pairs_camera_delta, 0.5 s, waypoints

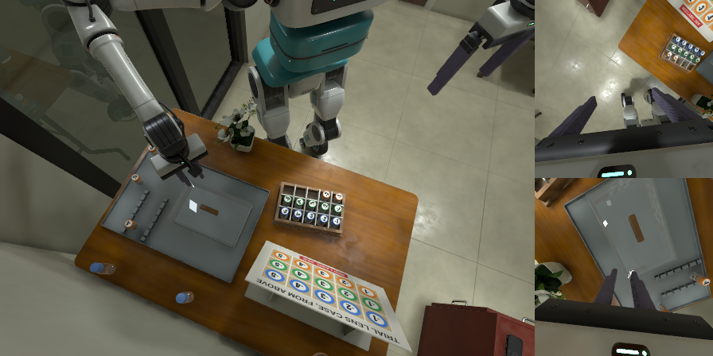R -216 -1 809, 0 37 93, -83 52 -21, 32. L 421 -217 598, -1 37 93, -93 35 -15, 128. Base. Camera 852, 1 -37 -93

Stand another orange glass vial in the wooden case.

R: position x=-189 y=-13 z=+18 rotation rx=+0.0 ry=+0.1 rz=+0.0 | L: position x=+0 y=+0 z=+0 | base forward=+0 left=+0 turn_left=+0.0
